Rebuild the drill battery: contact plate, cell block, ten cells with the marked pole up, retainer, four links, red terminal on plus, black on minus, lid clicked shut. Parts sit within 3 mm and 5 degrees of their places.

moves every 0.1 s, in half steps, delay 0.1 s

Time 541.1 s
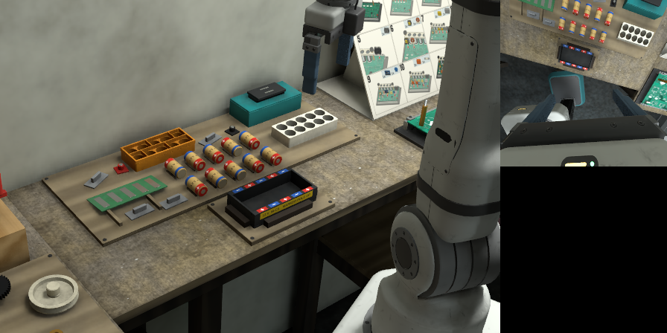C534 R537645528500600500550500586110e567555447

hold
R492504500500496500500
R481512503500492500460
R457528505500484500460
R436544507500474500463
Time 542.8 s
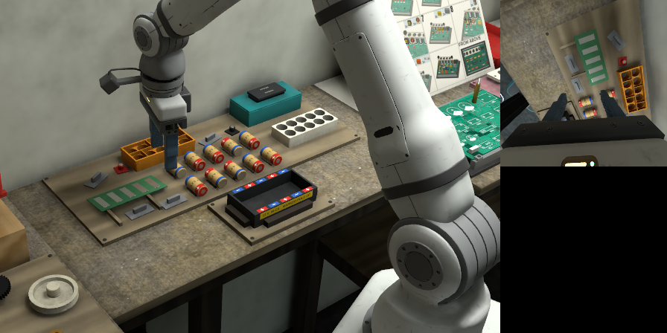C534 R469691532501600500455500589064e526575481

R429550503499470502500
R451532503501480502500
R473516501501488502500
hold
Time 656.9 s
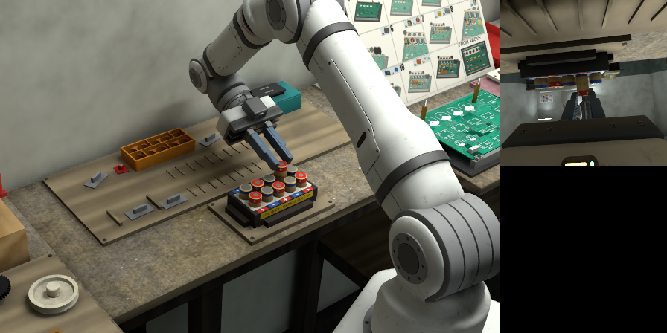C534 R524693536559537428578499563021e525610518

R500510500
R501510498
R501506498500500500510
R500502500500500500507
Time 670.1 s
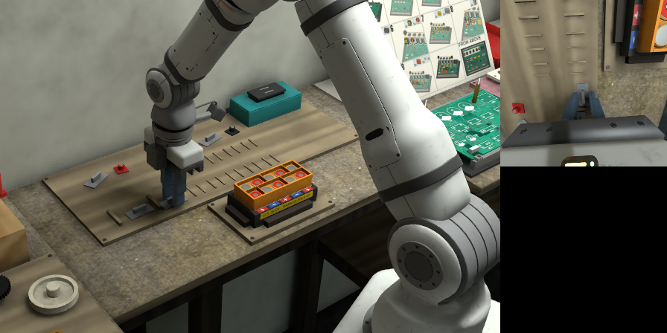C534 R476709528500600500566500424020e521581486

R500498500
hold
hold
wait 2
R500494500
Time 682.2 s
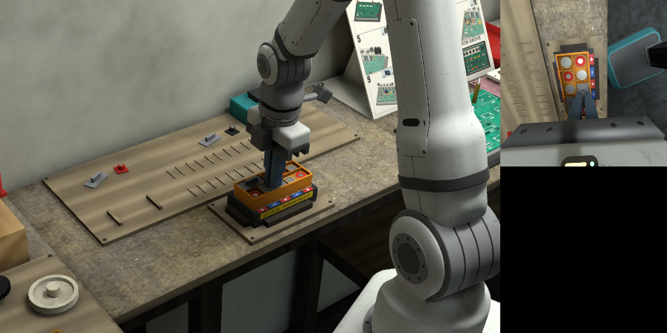C534 R520696526499600500563500422005e548564477

R500502500
hold
hold
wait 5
R500492500
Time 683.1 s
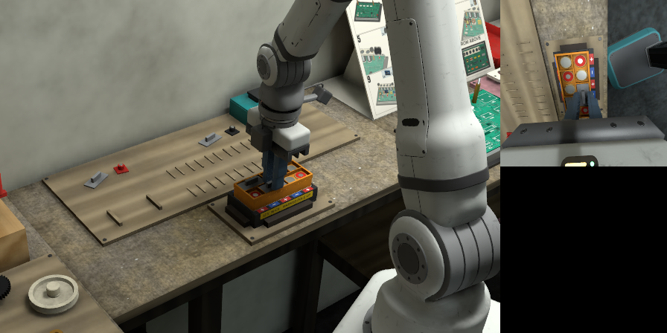C534 R520697526499600500563500422014e548564477

R500482500
R499468502
R496456507500500500506
R487442523500498500500
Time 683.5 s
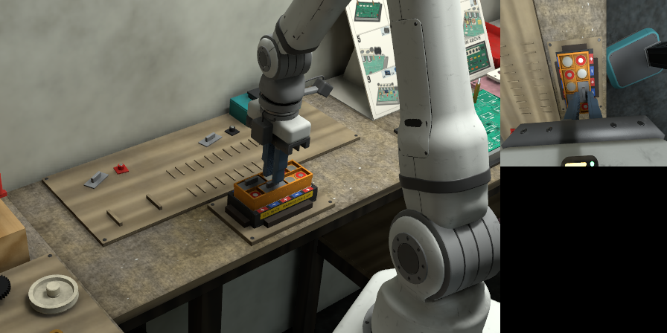C534 R519692526499600500563501422014e549563475

R478436542500494500500
R465438567500490500500
R455448587500488500500
R447468601501488498500
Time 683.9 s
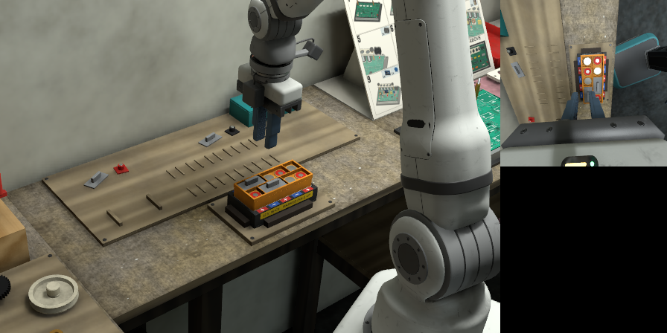C534 R514679536499600500566501425020e551562473

R442490608501486498500
R442520610500486500500
R443544607500486500500
R447566599500486500500
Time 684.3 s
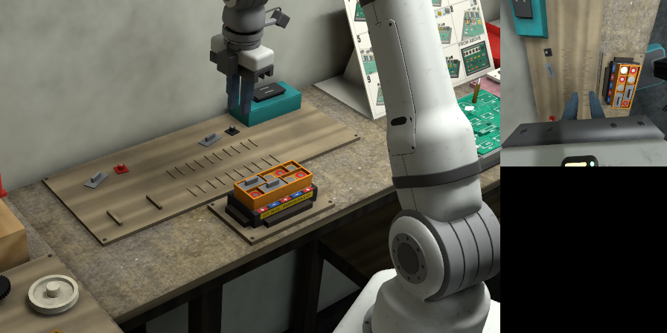C534 R502679558500600500573500432020e543571488

R452580590502488501500
R460584576502490501500
R469578560502492501500
R478558540502494501500
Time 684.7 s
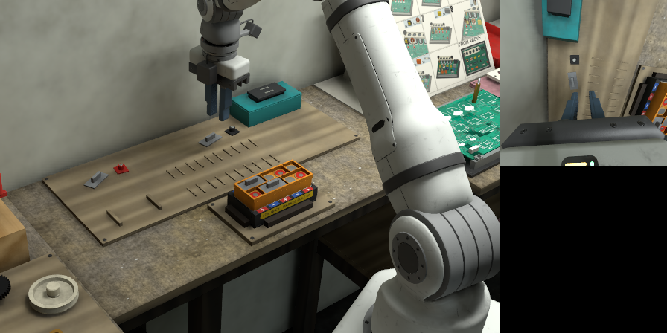C534 R492695576501600499579499438020e533588505

R487538525
R495518511501498502500
hold
hold
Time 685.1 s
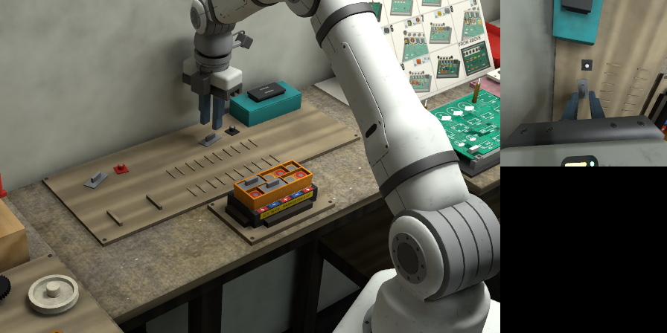C534 R490702581500600500580500440020e530597511

hold
hold
R500508500
R500518500
R500530500
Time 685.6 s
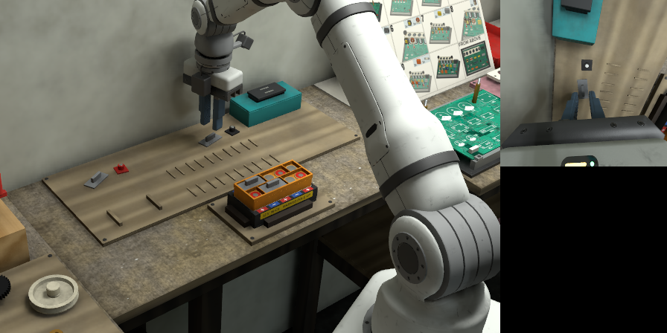C534 R490702581500600500580500440020e530597511

R499534502
R499526502
R500516500
hold
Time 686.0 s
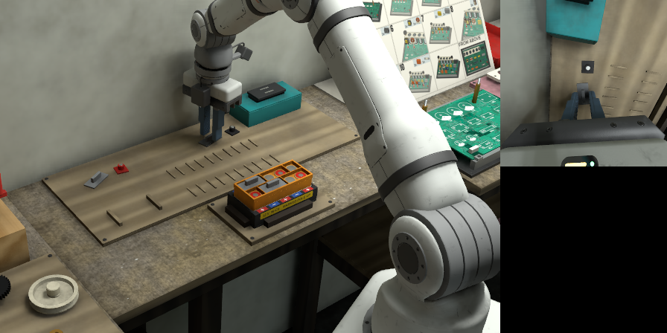C534 R490709581500600500580500440020e529600513

hold
hold
R500498500500500500480
hold
hold
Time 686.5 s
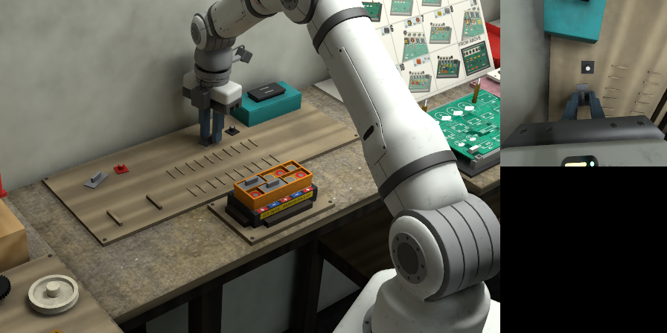C534 R490709581500600500580500440020e529601513

R500500500
hold
hold
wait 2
R500492500
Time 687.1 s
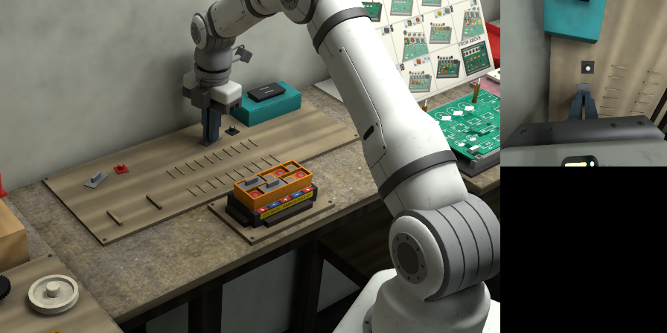C534 R490709581500600500580500440005e529601513

R501484498
R508470488498502499500
R517460476496504499500
R531450455496508499500
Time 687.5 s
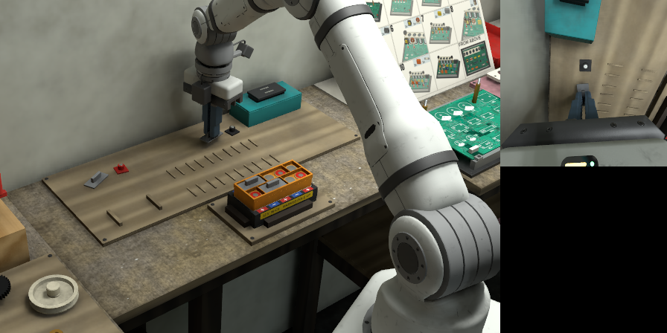C534 R491705579500600499580499440005e529598512

R543448435495510496500
R555452416491512495500
R565458402488514497500
R571466395488516497500
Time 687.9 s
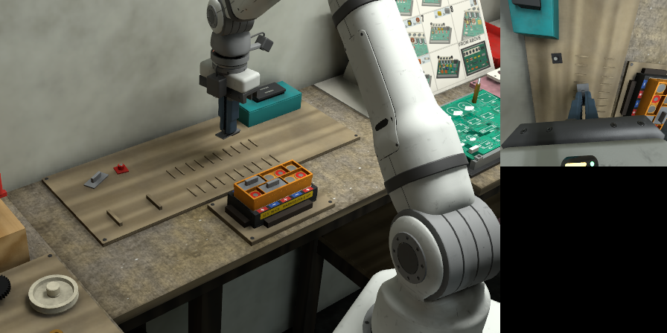C534 R499696568501600496576496435005e535586503

R572472393489518495500
R566484400489516495500
R559494409489514495500
R547502428491512495500
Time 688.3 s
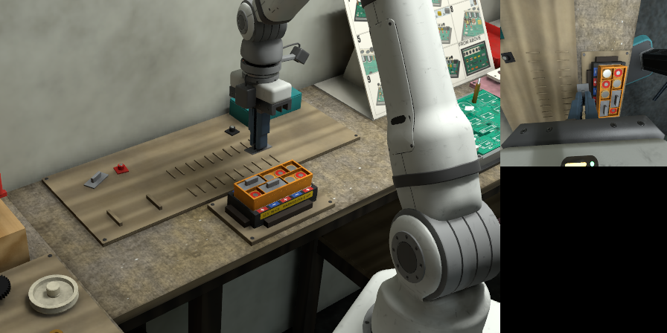C534 R514691544503599488566489426005e544572491

R533508449492508498500
R518512474496504499500
R507514490
hold
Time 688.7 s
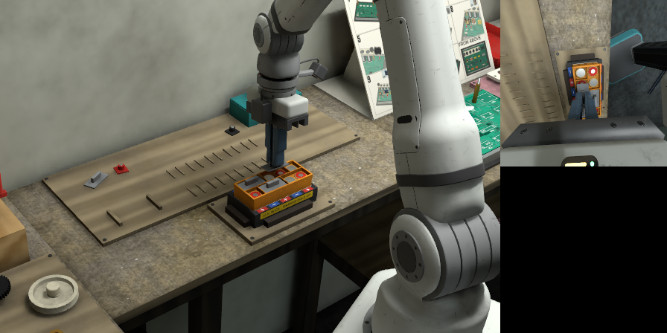C534 R520692535504599484562485423005e547569486

hold
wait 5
R500502500
R500506500
R500508500
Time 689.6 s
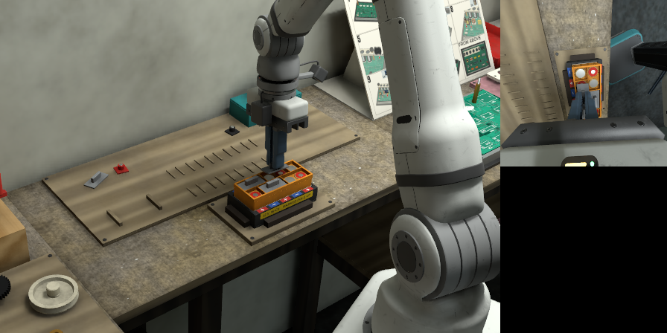C534 R520693535504599484562485423005e547569486

R500508500
R502506501502500501500
R501504502506500502500
R501502502510500503500
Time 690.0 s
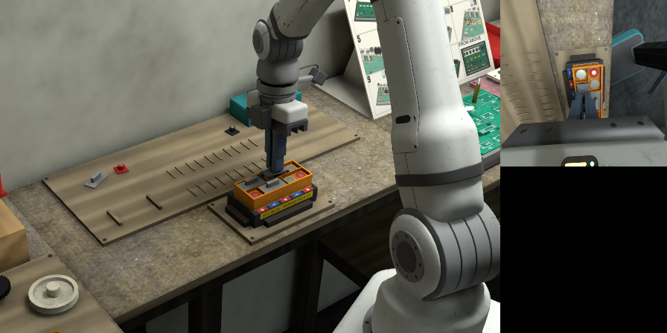C534 R520695535504599484562485423005e546570487

R499502502513500504500
R500502500517500505500
R501504498518500503500
R501504498514500502500
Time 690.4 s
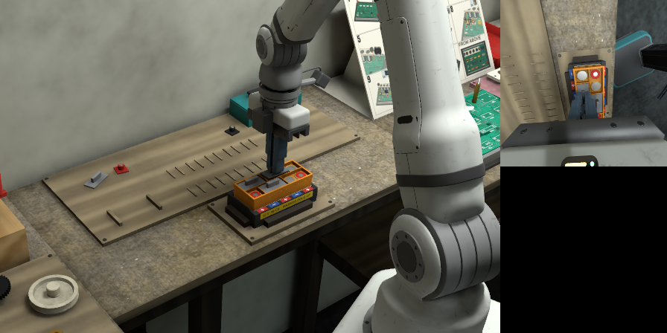C534 R521696535501600493563494422005e547568484

R499506498508500502500
R498504499502500501510
R500502500500500500509
hold
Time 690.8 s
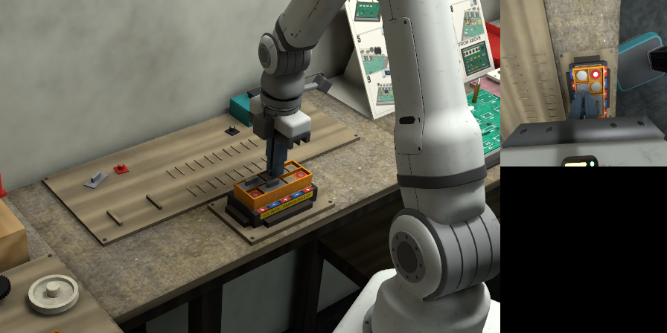C534 R521697535500600500563500422005e548567482

hold
hold
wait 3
R500492500
R498484499
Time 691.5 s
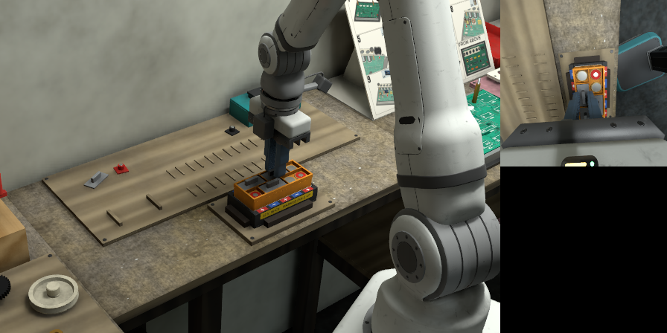C534 R521697535500600500563499422014e548567483

R494472500
R485464502500498500506
R463456504500494500500
R440452508500490500500
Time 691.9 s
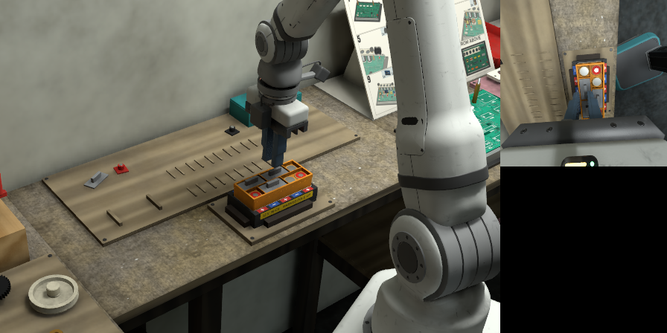C534 R519692535500600500563500422014e549565480

R412458511500486500500
R393468511500482500500
R381480510500480500500
R376490511499478502500
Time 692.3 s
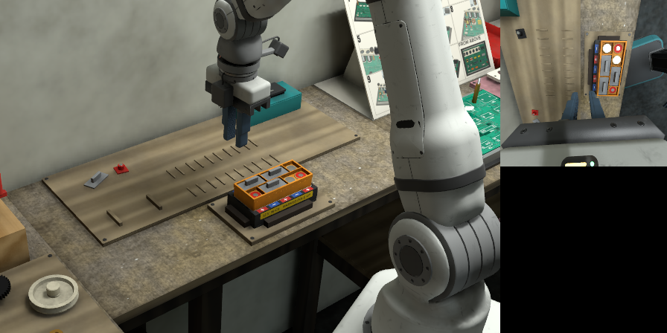C534 R499682537501600500572500430020e543566478

R376504511499478502500
R376516511499478502500
R376530511499480502500
R379540510501480502500
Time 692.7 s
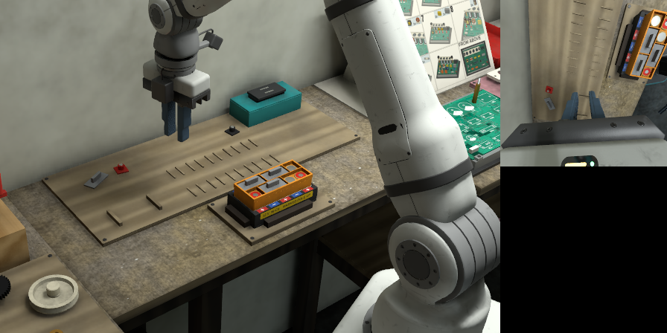C534 R474684539500600500582499442020e530574483

R385550511502480501500
R391556511502482501500
R406556509499484502500
R424552506499486502500
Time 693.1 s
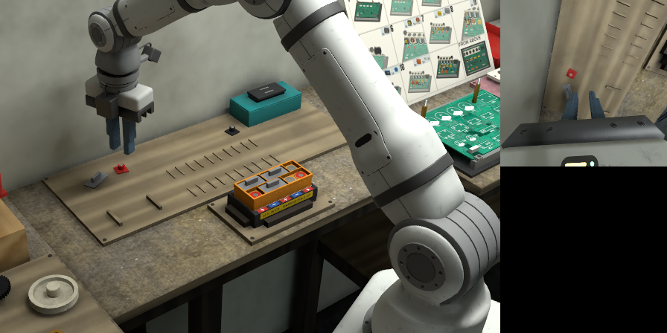C534 R450694541501600500589499454020e513588489

R447538504
R466526501501494502500
R485512502
hold
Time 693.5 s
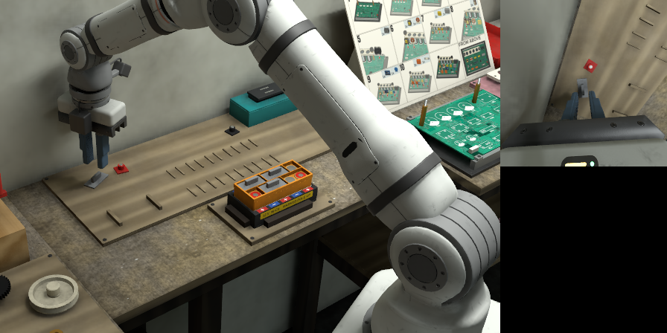C534 R440702542500600500591500460020e505599492

hold
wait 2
R500508500
R499518502
R499530502499500498500
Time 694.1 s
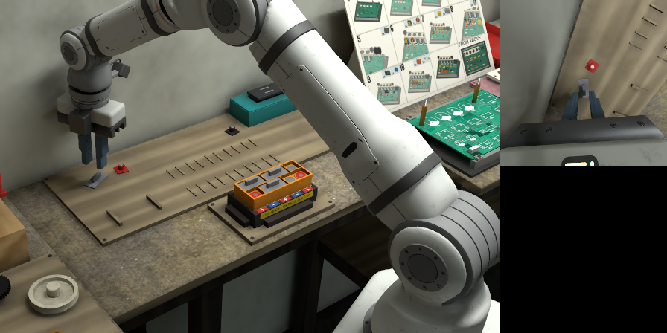C534 R439702542499600500591501460020e504599492

R501532502
R502526501
R502516499
hold
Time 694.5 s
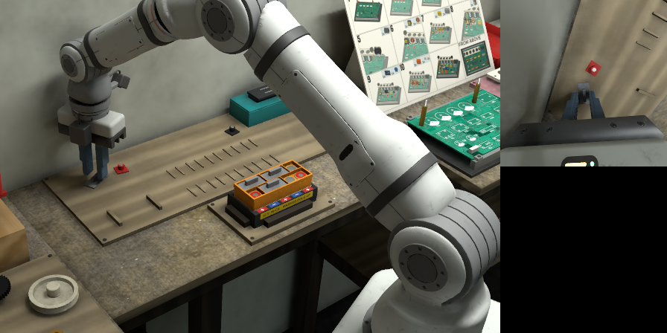C534 R440708542500600500591499460020e503603493

hold
hold
R500498500500500500480
hold
hold
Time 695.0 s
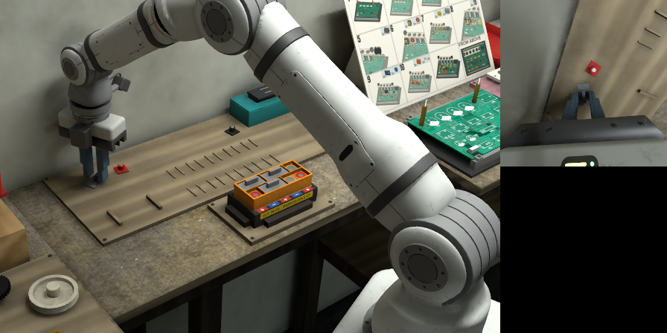C534 R440709542500600500591500460020e502603493

R500500500
hold
hold
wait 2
R500492500
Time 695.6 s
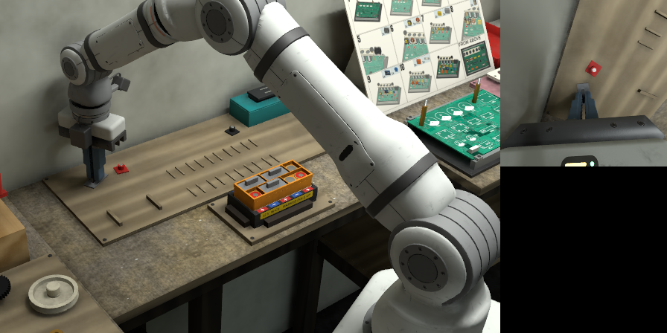C534 R440709542500600500591500460005e502603493

R504482499
R517468499500504500500
R536462498498506499500
R565456498497510497500
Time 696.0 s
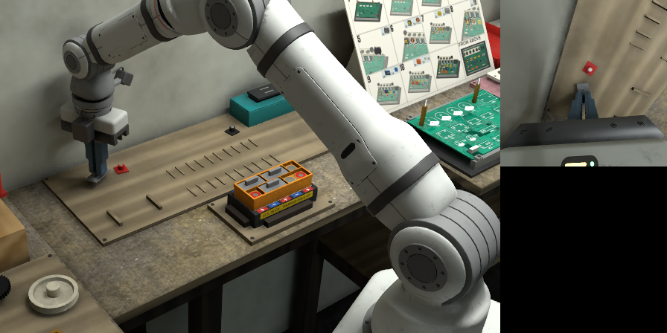C534 R442705542500600500591499458005e504601493

R593458493497514497500
R615462489495518496500
R629466486493518496500
R634472488493520494500
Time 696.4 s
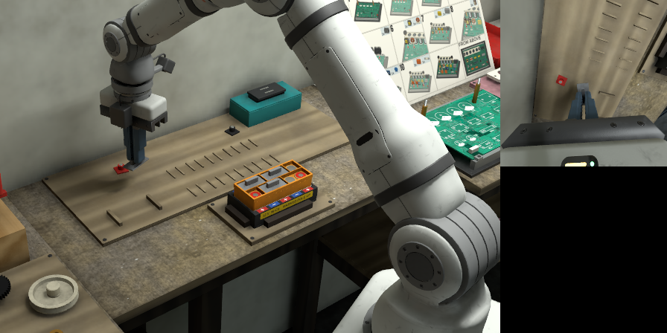C534 R462696540502600496586497449005e515588490

R636474488493520494500
R637478487493520494500
R639480487493520496500
R639484487493522496500
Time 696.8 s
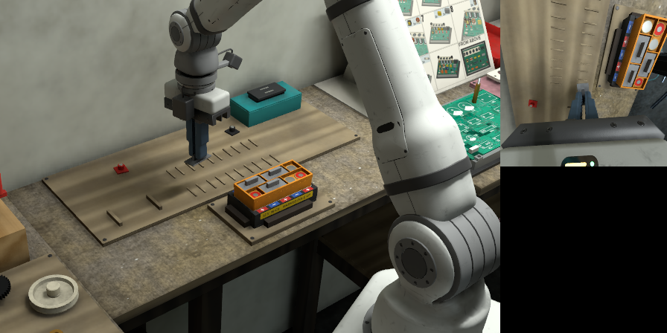C534 R490692538504600492578492437005e530576487

R637488487493522496500
R630494487493520496500
R620498488493518496500
R594506491495514496500
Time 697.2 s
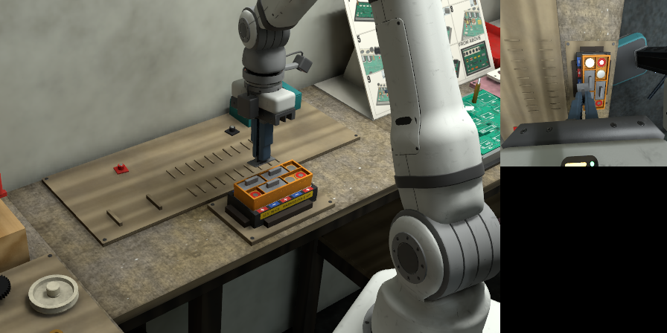C534 R517689535504599486567487427005e545568484

R566512494497510497500
R537514496
R515514498
R504508501
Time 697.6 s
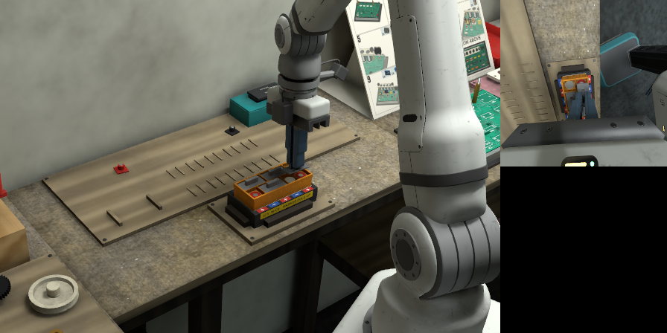C534 R529692534504599484562485423005e551567484

hold
hold
hold
hold
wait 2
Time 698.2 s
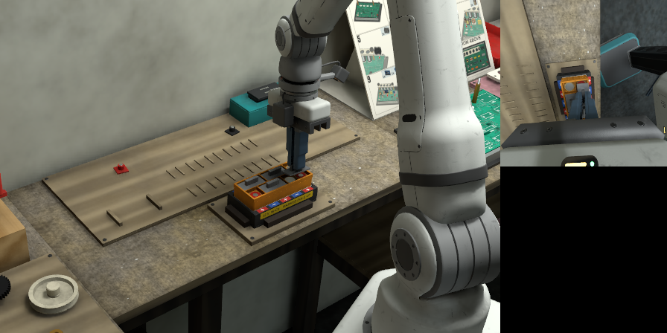C534 R530692534504599484563485423005e551567485

R500502500
R500508500499502502500
R500510500
R500510500
R500508500
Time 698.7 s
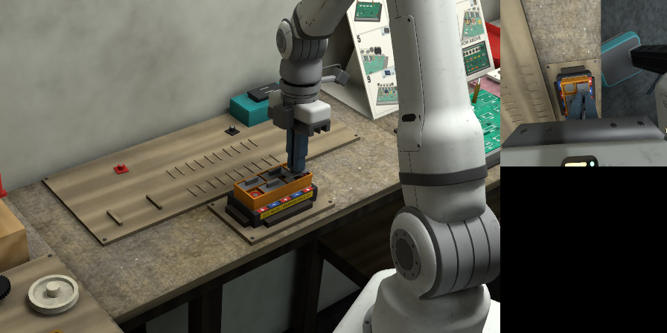C534 R529694534503599484562485423005e551568486

R499504502504500501500
R501502502510500503500
R502502501516500502500
R500504500518500503500
